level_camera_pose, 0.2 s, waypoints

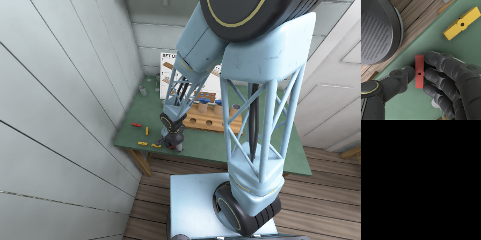R -37 746 362, -3 100 4, -57 -5 82, 14, tips 0 -21 176, 30 13 179, 0 16 178, -30 16 178. Base. Camera 745, 0 82 58, 100 0 0
R491686341497600504443495582014t500500500i500500500m500500500r500500500 B500500500

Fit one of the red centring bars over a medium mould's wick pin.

R491682341497600504443495582000t500506498i500499498m500497499r500499500
